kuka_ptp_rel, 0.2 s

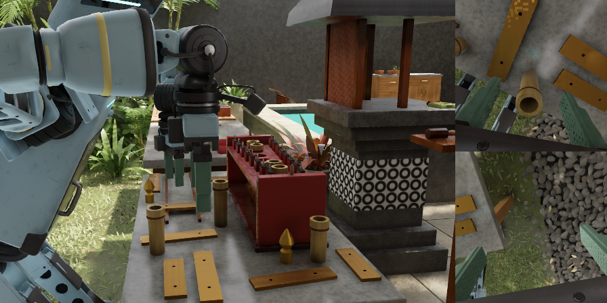R joints 52 108 -17 114 109 -92 17, 351 -507 303, 0 0 -100, 0 -100 0, 110. L joints 135 4 -103 117 101 -72 -54, 318 -40 195, 0 0 -100, 30 -95 0, 70. Torso joints 401. Base. Camera 306 -1151 506, 13 97 -22, 99 -14 -1

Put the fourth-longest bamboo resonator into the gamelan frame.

R: PTP_REL {A1 -0.08, A2 -0.02, A3 0.15, A4 0.01, A5 0.01, A6 -0.06, A7 0.06}
L: PTP_REL {A1 0.14, A2 -4.89, A3 -0.49, A4 1.85, A5 -1.25, A6 2.46, A7 5.33}
